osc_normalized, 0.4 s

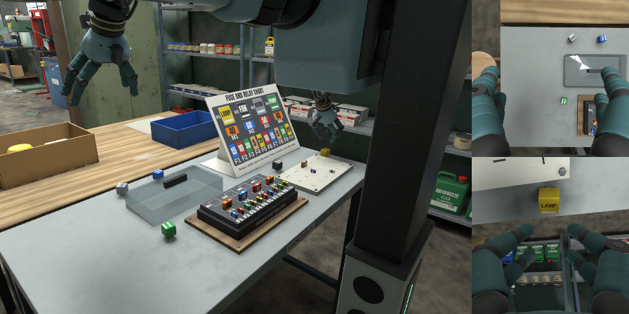R 291 -528 93, -6 -41 -91, 99 -13 -1, 38, tips 19 -27 131, 19 27 131, -19 27 131, -19 -27 131. L 437 293 368, 45 0 -89, 0 -100 0, 112, tips 19 66 131, 19 -66 131, -19 -66 131, -19 66 131. Base. Camera -220 600 491, 62 -69 -38, -74 -67 0

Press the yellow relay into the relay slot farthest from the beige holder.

[-0.003, 0.001, -0.083, 0.000, 0.000, 0.000, 0.32, 0.000, 0.000, 0.000, 0.000, 0.000, 0.000, 0.000, 0.000, 0.000, 0.000, 0.000, 0.000, 0.000, 0.000, 0.000, 0.000, 0.000, 0.000, -1.00, 0.000, 0.000, 0.000, 0.000, 0.000, 0.000, 0.000, 0.000, 0.000, 0.000, 0.000, 0.000, 0.000, 0.000, 0.000]
